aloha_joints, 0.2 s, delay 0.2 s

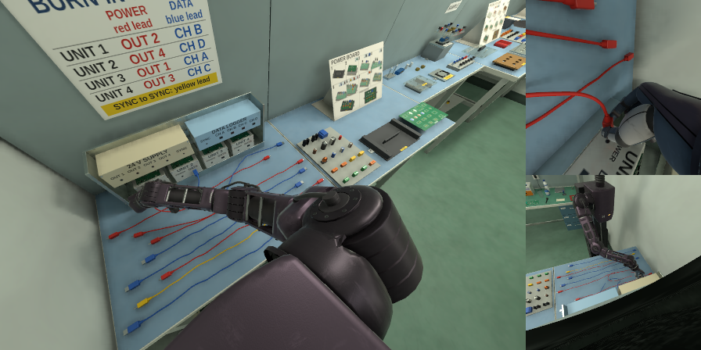R joints 39 5 -48 64 17 -46 -55, 620 25 922, 67 -31 -67, 19 95 -26, 0, tips 12 32 104, 14 52 105, 6 37 53, -8 36 47, -18 35 43. Torso joints 815. Base. Head -45 55. Camera 102 -52 1525, 40 -40 -82, -71 -71 0
[0.688, 0.080, -0.842, 1.124, 0.304, -0.796, -0.969, 0.00, 0.012, 0.032, 0.104, 0.014, 0.052, 0.105, 0.006, 0.037, 0.053, -0.008, 0.036, 0.047, -0.018, 0.035, 0.043, 0.815, 0.000, 0.000, 0.000, -0.784, 0.961]

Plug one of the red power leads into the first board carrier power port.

[0.701, 0.084, -0.852, 1.097, 0.337, -0.754, -1.010, 0.00, 0.014, 0.045, 0.099, 0.016, 0.037, 0.100, 0.006, 0.037, 0.053, -0.008, 0.036, 0.046, -0.018, 0.035, 0.043, 0.815, 0.000, 0.000, 0.000, -0.782, 0.961]
